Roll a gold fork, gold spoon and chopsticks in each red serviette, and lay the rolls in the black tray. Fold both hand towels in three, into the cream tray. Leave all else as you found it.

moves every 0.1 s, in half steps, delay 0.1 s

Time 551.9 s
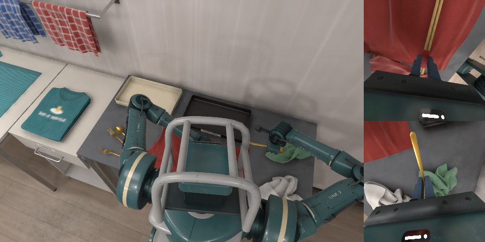C557 R591757379507598518530481593005e632682312 L513774361500600500476500403016e447694394

R494500491500498500500 L510502498
hold
hold
L499508503
L499516503
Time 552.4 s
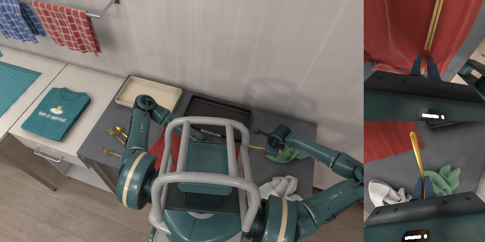C557 R590757376506598518529481594005e632681311 L516775361500600500473500404016e452696394

L500520500
L501522497
L502520499
L500516500
L500510500
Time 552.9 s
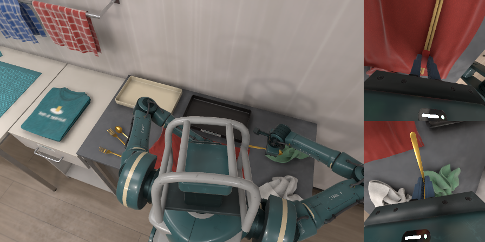C557 R590757376506598518529481594005e632681311 L516780361500600500473500404016e453699393

hold
hold
L500498500500500500509
hold
L500500500500500500514
L498500501500500500508
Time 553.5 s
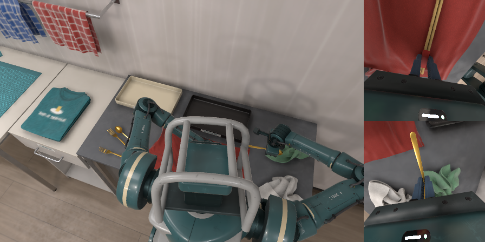C557 R590757376506598518529481594005e632681311 L516781361500600500473500404021e453699393

L498498501
L500488500
L502474499
L500466500
L500466500
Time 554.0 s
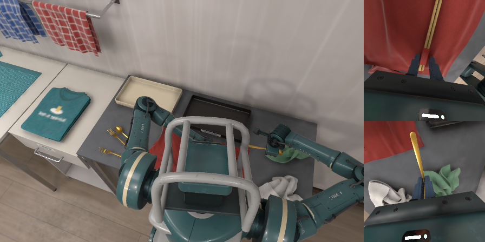C557 R590757376506598518529481594005e632681311 L516776361500600500473500404025e452697394

L499480498
hold
L500500500
hold
L498500501500498500500
L488496503500486500500
L478492504500472500500
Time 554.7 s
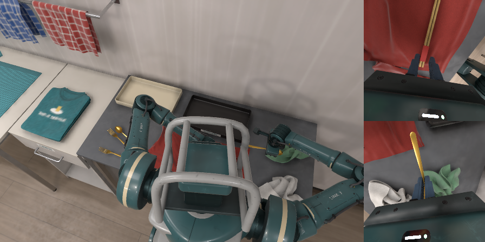C557 R590757376506598518529481594005e632681311 L516773361500600500473500404025e452695394

L470490505500466500500e465494499
L467490504500466500500e461492498
L465488505500466500500e460492496
L464488506500466500500e455490496
L460486507500466500500e454490492
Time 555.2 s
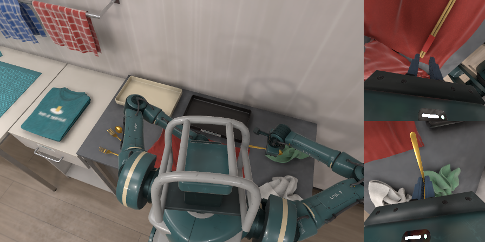C557 R590757376506598518529481594005e632680311 L508770362500600500502500400025e442694393

L458484508500466500500e451492489
L458484508500466500500
L457486506500466500500
L455486507500466500500
L455486507498466501500
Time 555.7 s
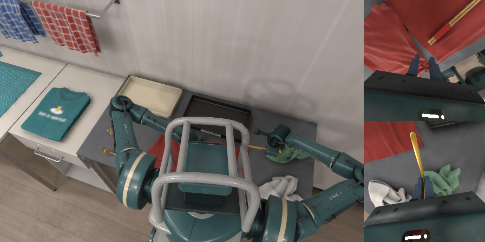C557 R590757376506598518529481594005e632681311 L495766364501600500538500407025e425692389

L454486508498466501500
L454486508500466500500
L454486508500466500500
L454486509500466500500
L452488510500466500500
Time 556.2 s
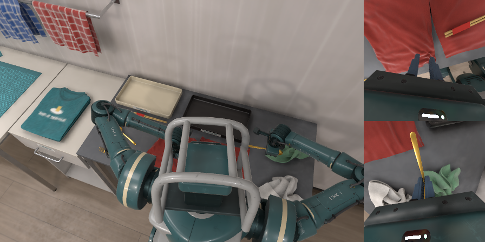C557 R590757376506598518529481594005e632681311 L482762366501600500566499424025e409690380

L454492508500468500500
L454494508501468502500
L454494509501466502500
L455496511498466501500
L455498511498466501500
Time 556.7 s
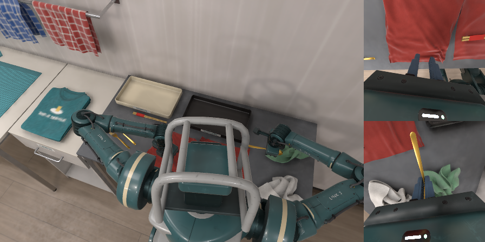C557 R590757376506598518529481594005e632681311 L470760369500600500586500449025e395690367

L454500509500466500500
L455502507500466500500
L454502508500466500500
L452502508500466500500
L450504509500464500500
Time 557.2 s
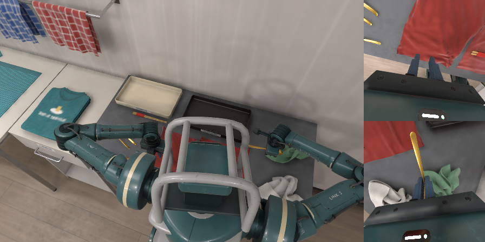C557 R590757376506598518529481594005e632681311 L458760371500600500597500476025e386690355

L449506512500464500500
L449508512500464500500
L448508510500464500500
L447510512501464502500
L445510513500464500500
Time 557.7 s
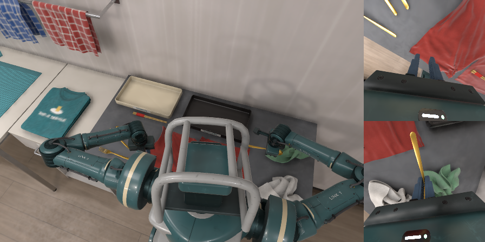C557 R590757376506598518529481594005e632681311 L444762373501600500599499510025e379690339

L447510512500464500500
Re502500499 L446510510500464500500e491504456
L446510510500464500500e495506459
L449510512500464500500e494502464
L451512511500464500500e497500471
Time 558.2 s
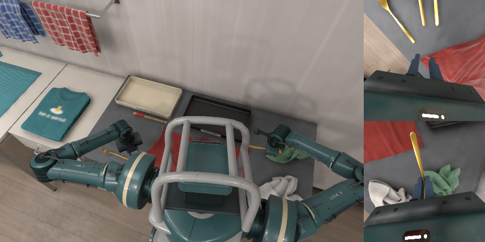C557 R590757376506598518529481594005e632681311 L428765377501600500589500547025e376690324

L451512511500464500500e499502475
L451510511500466500500e499504477
L453510512500468500500
L457510511500468500500
L458510508500468500500
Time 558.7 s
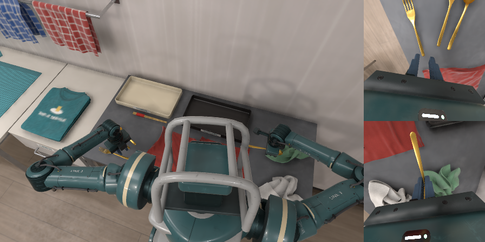C557 R590757376506598518529481594005e632681311 L416767379501600500571499571025e376690319

L461510509501470502500
L462508508501470502500
L466508507500470500500
L471508507500472500500
L474506506498474501500e500510496
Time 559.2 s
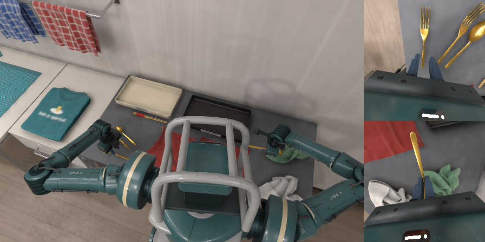C557 R590757376506598518529481594005e632681311 L405770382500600500547500588025e376690317

L478504504500478500500e501508497
L486502503500486500500
hold
hold
hold
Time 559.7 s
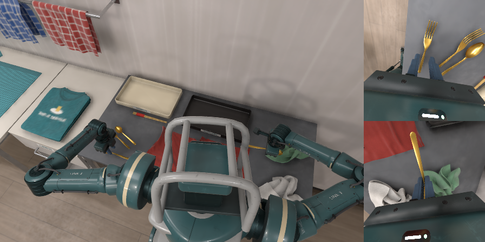C557 R590757376506598518529481594005e632681311 L400771383500600500532500595025e376691316

L500512500500500500500
L500524500500498500500
L498532501500496500500
L498534501
L498532501500498500500
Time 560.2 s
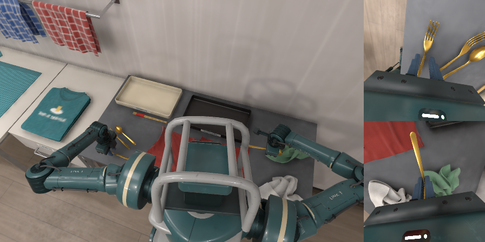C557 R590757376506598518529481594005e632681311 L400776382500600499531500595025e376691318

L498526501500496500500
L498514501
hold
hold
hold
hold
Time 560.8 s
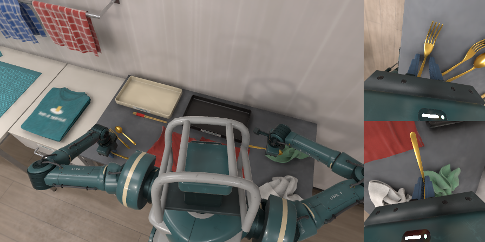C557 R590757376506598518529481594005e632681311 L400781383500600500529500596025e376691321

L500500500500500500492
hold
L500500500500500500492
L500500500500500500493
L500500500500500500495
L500500500500500500497
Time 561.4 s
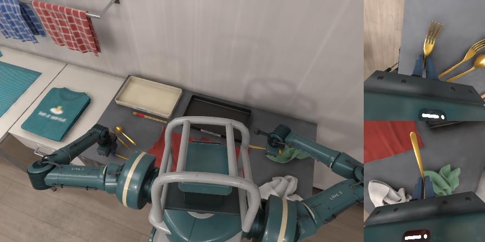C557 R590757376506598518529481594005e632681311 L400781383500600500529500596007e376691321

hold
L500500500500500500497
hold
hold
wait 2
L500482500
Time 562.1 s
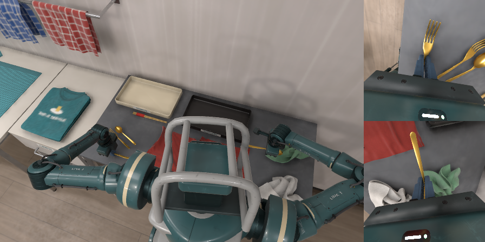C557 R590757376506598518529481594005e632681311 L400781383500600500529500596005e376691321

L500464500e499508475
L501460497e499506475
L502464499
L503474501500502500500
L504482500500504500500
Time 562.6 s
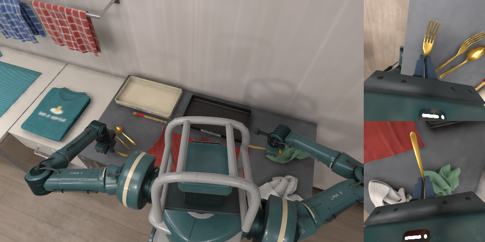C557 R590757376506598518529481594005e632681311 L400772383500600500529500596005e376691317

L511488500500506500500
L514490499500510500500
L519488499500514500500
L525488499500516500500
L530490499500518500500
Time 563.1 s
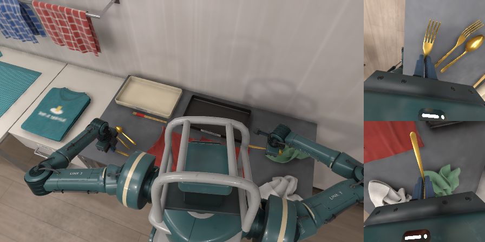C557 R590757376506598518529481594005e632681311 L405768382500600500539500592005e376691317

L534492499500520500500
L538492498500522500500
L540490499500524500500
L542490498500526500500
L546492497500530500500
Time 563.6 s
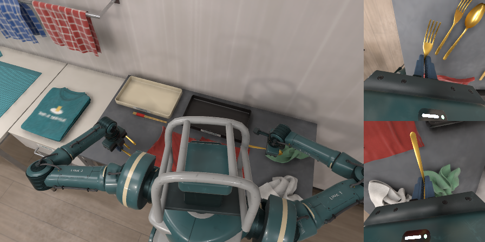C557 R590757376506598518529481594005e632681311 L415766382500600500558500581005e376690322

L549494498500532500500
L551494497500532500500
L552492497500532500500
L554492496500534500500
L557494497500536500500
